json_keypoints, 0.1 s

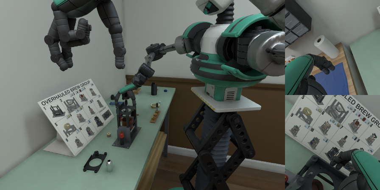R 419 -119 181, 4 3 -100, 93 -37 2, 78, tips 15 0 125, 24 93 126, 6 93 125, -10 41 62, -22 40 56. L 459 416 504, 0 -1 -100, -98 18 0, 80, tips 15 1 124, 24 -94 126, 7 -95 126, -10 -40 66, -22 -39 59. Base. Camera 397 722 551, -8 -94 -35, -100 9 -2
{"right": {"points": [414.2, -121.8, 300.5, 372.9, -100.6, 179.4, 464.3, -136.9, 181.8], "thumb": [15.1, -0.1, 124.5], "index": [23.5, 93.2, 125.7], "middle": [6.1, 93.2, 125.1], "ring": [-10.3, 41.4, 62.3], "little": [-21.7, 40.0, 56.5]}, "left": {"points": [458.8, 416.5, 624.1, 409.1, 424.7, 504.2, 508.0, 407.0, 504.0], "thumb": [14.9, 1.0, 124.4], "index": [24.2, -94.5, 125.6], "middle": [6.6, -94.6, 125.8], "ring": [-9.8, -40.5, 65.7], "little": [-21.6, -39.4, 59.1]}, "base": [0.0, 0.0, 0.000]}

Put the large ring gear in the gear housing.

{"right": {"points": [414.0, -121.9, 300.2, 372.6, -100.7, 179.1, 464.1, -137.0, 181.5], "thumb": [15.2, -0.4, 124.4], "index": [23.5, 93.0, 125.7], "middle": [5.9, 93.0, 125.1], "ring": [-10.3, 41.4, 64.2], "little": [-21.6, 39.8, 58.2]}, "left": {"points": [458.9, 416.4, 624.1, 409.1, 424.7, 504.2, 508.1, 406.9, 504.0], "thumb": [15.0, 1.2, 124.3], "index": [24.1, -94.6, 125.6], "middle": [6.6, -94.8, 125.8], "ring": [-9.9, -40.8, 65.6], "little": [-21.5, -39.4, 59.1]}, "base": [0.0, 0.1, 0.000]}
